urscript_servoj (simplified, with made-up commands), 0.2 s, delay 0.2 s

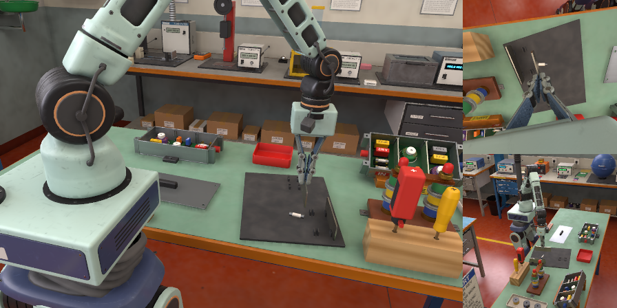R joints 45 34 -8 105 6 41 -65, 336 -381 128, 0 -1 -100, -15 99 -1, 2. Torso joints 445. Base. Camera -426 -371 555, 87 20 -45, 24 -97 3
servoj([0.7902, 0.6000, -0.1314, 1.8252, 0.1092, 0.7156, -1.1317])
rq_move(252)
set_torso([0.445])
set_base([0.000, 0.000, 0.0000])

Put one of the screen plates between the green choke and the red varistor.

servoj([0.5874, 0.5382, -0.1328, 1.8837, 0.1010, 0.7257, -0.8953])
rq_move(255)
